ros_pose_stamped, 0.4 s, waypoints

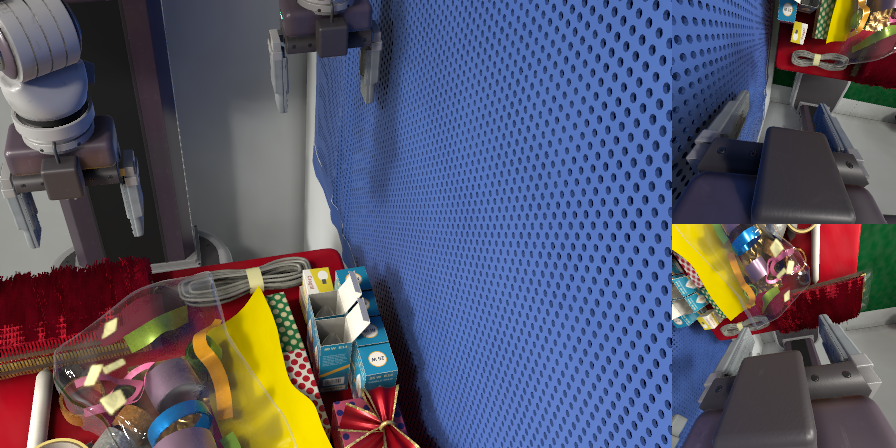R 410 30 263, 0 0 -100, 0 -100 0, 94. L 280 310 312, 0 3 -100, 0 -100 -3, 94. Camera 977 154 803, -69 18 -71, 21 98 4
right_pose: {position: {x: 0.4098, y: 0.0299, z: 0.2626}, orientation: {x: 1.000, y: 0.000, z: 0.002, w: 0.001}}
right_gripper: {position: 0.0940}
left_pose: {position: {x: 0.2802, y: 0.3105, z: 0.3116}, orientation: {x: -1.000, y: 0.000, z: 0.001, w: 0.014}}
left_gripper: {position: 0.0940}

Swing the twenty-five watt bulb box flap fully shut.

right_pose: {position: {x: 0.4105, y: 0.0069, z: 0.2624}, orientation: {x: 1.000, y: 0.000, z: 0.001, w: 0.000}}
left_pose: {position: {x: 0.3438, y: 0.2957, z: 0.2603}, orientation: {x: -0.997, y: -0.004, z: 0.002, w: 0.080}}
